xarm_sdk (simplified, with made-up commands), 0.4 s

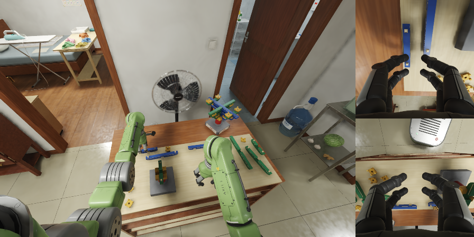R 393 -103 1022, 0 1 -100, -25 97 1, 31, tips 18 -23 146, 18 24 147, -18 24 147, -18 -24 147. L 605 264 912, -1 0 -100, -96 -28 1, 25, tips 18 21 147, 18 -20 146, -18 -21 146, -18 21 147. Base. Head 5 45. Camera 116 7 1679, 71 6 -70, 8 -100 0
right.set_servo_cartesian([393.1, -103.0, 1021.9, 179.5, 0.3, -165.3])
right.set_gripper_position(209)
right.move_thumb(18.4, -23.5, 146.5)
right.move_index(18.4, 23.5, 146.6)
right.move_middle(-18.4, 23.8, 146.9)
right.move_ring(-18.4, -23.9, 146.9)
left.set_servo_cartesian([604.8, 264.4, 911.9, 179.4, 0.5, -74.0])
left.set_gripper_position(169)
left.move_thumb(18.4, 20.6, 146.6)
left.move_index(18.4, -20.5, 146.5)
left.move_middle(-18.4, -20.6, 146.5)
left.move_ring(-18.4, 20.5, 146.5)
base.move(0.0, 0.0, 0.0)
head.move(4.5, 44.6)

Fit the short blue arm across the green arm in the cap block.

right.set_servo_cartesian([377.6, -160.6, 1019.9, 179.9, -0.4, -165.3])
right.move_thumb(18.4, -23.6, 146.5)
right.move_index(18.4, 23.6, 146.6)
right.move_middle(-18.4, 23.8, 146.8)
right.move_ring(-18.4, -23.5, 146.8)
left.set_servo_cartesian([631.4, 248.7, 889.0, 180.0, 0.3, -74.1])
left.set_gripper_position(170)
left.move_index(18.4, -20.7, 146.6)
left.move_middle(-18.4, -20.9, 146.5)
left.move_ring(-18.4, 20.8, 146.6)
base.move(-0.1, -0.2, 0.0)
